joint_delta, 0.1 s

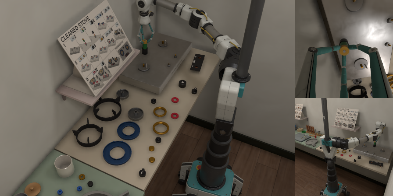R joints 98 51 -87 44 -93 99 43, 648 -492 172, -1 1 -100, -64 77 2, 27, tips 0 -19 199, 18 11 199, -17 11 199. Torso joints 371. Base. Camera 27 1229 1434, 23 -67 -70, -94 -33 0

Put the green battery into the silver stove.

R488503500505502488502485t500514496i480488492m520488492
